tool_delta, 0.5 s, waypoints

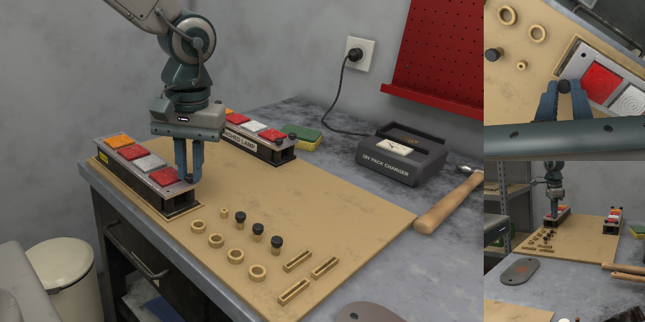R -72 335 569, 1 100 -1, -98 1 20, 15. Base. Camera 415, 2 48 88, 100 -5 0

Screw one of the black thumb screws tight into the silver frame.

R501499501500500500515
